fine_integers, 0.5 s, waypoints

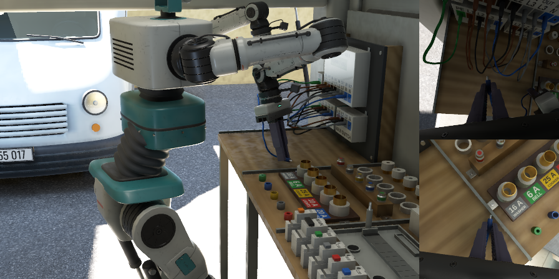R 365 -151 39, 10 -26 -96, -92 -39 1, 11. L 468 58 198, 13 -22 -97, -4 -98 21, 10. Base. Camera -511 -1349 540, 44 85 -29, 88 -47 -1
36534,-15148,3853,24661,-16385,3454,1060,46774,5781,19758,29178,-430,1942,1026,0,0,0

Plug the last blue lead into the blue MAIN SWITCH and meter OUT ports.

44856,-14524,10238,28621,-9648,3980,0,49250,2508,21422,28162,-2394,2466,36,11,-7,-1
